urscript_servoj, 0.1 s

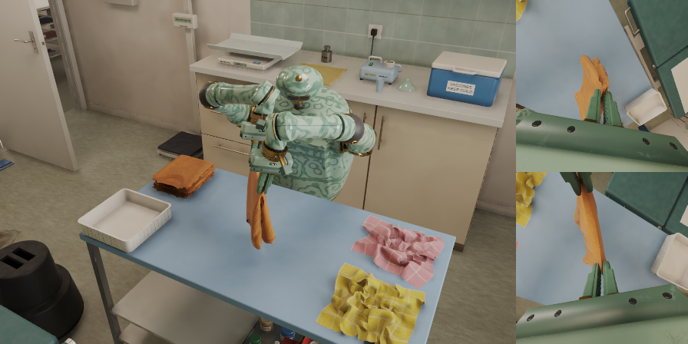R joints 143 3 -87 73 -117 121 -10, 544 33 290, 33 0 -94, 61 -76 22, 6. L joints 143 11 -116 41 -82 117 27, 654 119 282, 5 -25 -97, 60 -76 23, 7. Torso joints 166. Base. Camera 1594 642 1001, -74 -42 -52, -49 87 -2
servoj([2.4925, 0.0501, -1.5244, 1.2815, -2.0436, 2.1098, -0.1679]) # right
rq_move(241) # right
servoj([2.4930, 0.1912, -2.0171, 0.7213, -1.4341, 2.0489, 0.4777]) # left
rq_move(239) # left
set_torso([0.166])
set_base([0.000, 0.000, 0.0000])

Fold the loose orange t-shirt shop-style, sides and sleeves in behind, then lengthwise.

servoj([2.4892, 0.0837, -1.5356, 1.2878, -2.0561, 2.0720, -0.2936]) # right
rq_move(239) # right
servoj([2.4985, 0.2298, -1.9806, 0.7811, -1.4218, 1.9538, 0.6561]) # left
set_base([0.000, 0.000, 0.0004])
